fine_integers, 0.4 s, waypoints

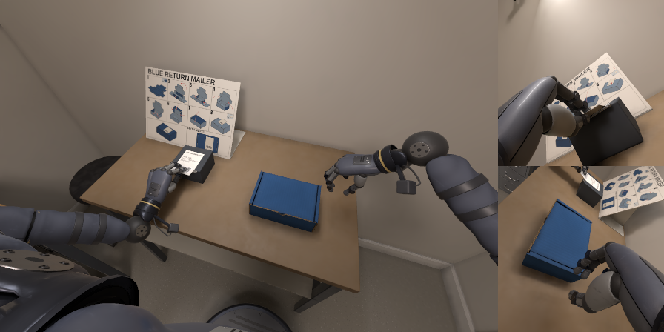R 523 -131 129, -1 0 -100, 18 98 0, 26, tips 15 26 125, 24 67 126, 6 67 125, -10 40 66, -21 39 60. L 476 379 82, 90 0 -44, -44 0 -90, 0, tips 16 -44 123, 24 -53 126, 7 -54 125, -10 -41 58, -21 -40 53. Base. Head 17 49. Camera 124 23 614, 63 20 -75, 30 -96 0
52293,-13093,12937,-2873,-31219,38,2593,1471,2638,12462,2392,6733,12555,643,6728,12513,-986,4032,6578,-2135,3887,5952,47642,37883,8162,-15356,15405,-9598,0,1570,-4371,12347,2442,-5345,12624,665,-5385,12476,-992,-4113,5844,-2135,-3967,5300,0,0,0,3009,8517

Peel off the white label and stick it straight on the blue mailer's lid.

52328,-13073,12940,-2905,-31228,16,2618,1464,2624,12481,2397,6752,12559,641,6747,12520,-1004,4089,6547,-2120,3885,5946,47161,37855,12000,-15410,15499,-9519,0,2119,-8027,10109,1733,-3021,11432,424,-3501,11306,-990,-4242,5632,-2134,-4065,5113,-2,3,-3,3002,8513
